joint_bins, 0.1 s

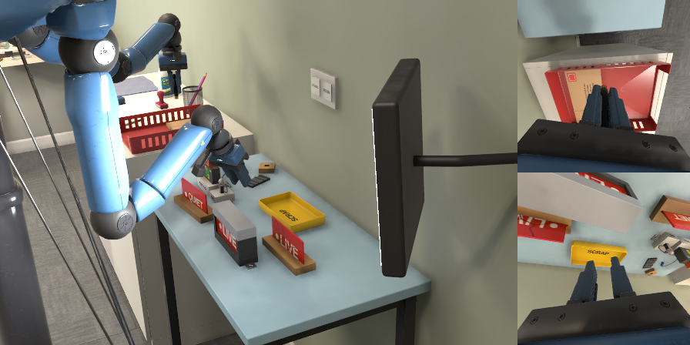R joints -11 -6 130 4 -93 -7, 463 -128 174, 47 16 -87, -32 95 0, 25. L joints 29 55 55 0 -109 35, 632 519 258, 0 0 -100, -90 44 0, 13. Torso joints 725. Base. Camera -354 -1423 824, 52 77 -38, 82 -58 -5

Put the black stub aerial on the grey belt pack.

127 128 128 128 128 128 68 128 128 127 128 128 128 0 128 114 115 128
